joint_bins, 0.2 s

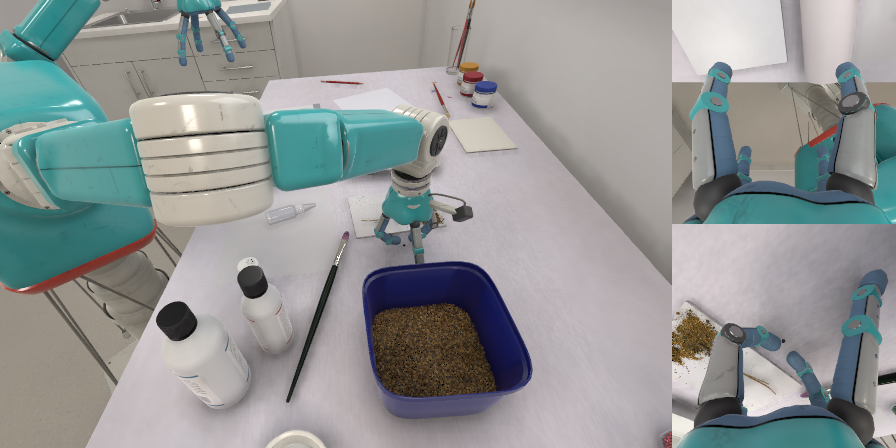R joints 92 97 -104 88 -72 70 38, 432 -570 12, -1 1 -100, -83 56 1, 14, tips 0 -14 111, 90 0 114, 0 14 111, -96 0 109. L joints 128 26 -76 72 -59 99 -14, 418 -36 262, 0 0 -100, 0 -100 0, 126, tips 0 73 123, 73 0 123, 0 -73 123, -73 0 123. Torso joints 288. Camera 88 -803 444, 46 57 -68, 72 -69 -8

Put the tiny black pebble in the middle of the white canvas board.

126 128 128 127 129 125 120 29 128 128 128 128 128 128 128 128 128 128 128 128 128 128 128 128 128 128 128 255 128 128 128 128 128 128 128 128 128 128 128 128 128
